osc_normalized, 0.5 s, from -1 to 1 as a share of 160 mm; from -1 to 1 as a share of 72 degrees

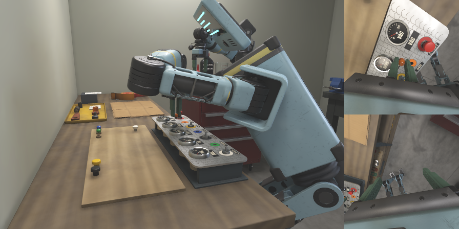R 448 -324 1077, 0 0 -100, -22 -98 0, 110. L 386 153 922, 0 1 -100, -54 -84 -1, 17. Base. Camera -21 1031 1152, 42 -88 -24, -90 -43 0

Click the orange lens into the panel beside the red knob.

[0.000, 0.000, 0.000, 0.000, 0.000, 0.000, -1.00, -0.170, -0.109, -0.053, 0.002, -0.001, 0.000, 1.00, 0.000, 0.000, 0.000]
